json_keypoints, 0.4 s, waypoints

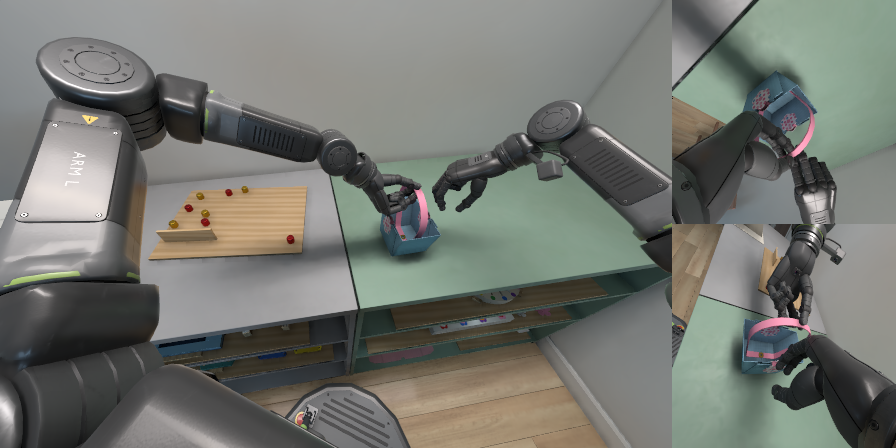R 570 -72 141, 0 0 -100, -2 100 0, 22, tips 15 28 125, 24 65 125, 6 65 125, -10 40 66, -21 39 60. L 544 22 179, 52 -85 -9, 11 -3 99, 0, tips 14 -36 124, 24 -50 125, 6 -51 125, -10 -42 57, -21 -42 51. Base. Head 22 44. Camera 96 31 508, 63 27 -73, 37 -93 -2
{"right": {"points": [569.9, -72.5, 260.9, 570.5, -93.3, 140.9, 569.7, -51.4, 141.0], "thumb": [14.8, 28.2, 124.6], "index": [24.0, 65.0, 125.2], "middle": [6.2, 65.4, 125.3], "ring": [-9.6, 40.2, 65.8], "little": [-21.1, 39.4, 59.6]}, "left": {"points": [482.0, 124.0, 189.1, 545.3, 21.5, 188.7, 543.2, 22.2, 168.9], "thumb": [14.5, -36.4, 124.4], "index": [23.6, -50.4, 125.1], "middle": [5.8, -51.5, 124.7], "ring": [-9.9, -42.3, 56.7], "little": [-21.5, -41.7, 51.4]}, "base": [0.0, 0.0, 0.000], "head": [0.378, 0.764]}

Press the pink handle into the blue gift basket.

{"right": {"points": [570.0, -72.6, 260.8, 570.5, -93.4, 140.7, 569.7, -51.5, 140.8], "thumb": [14.9, 28.5, 124.6], "index": [23.9, 64.7, 125.1], "middle": [5.9, 65.3, 125.3], "ring": [-9.7, 40.4, 65.4], "little": [-21.7, 39.4, 59.1]}, "left": {"points": [483.1, 125.4, 184.0, 546.4, 22.9, 183.6, 544.2, 23.6, 163.7], "thumb": [14.8, -44.0, 122.2], "index": [22.6, -47.8, 123.7], "middle": [6.1, -49.3, 123.0], "ring": [-10.2, -42.5, 56.0], "little": [-21.6, -41.8, 50.9]}}
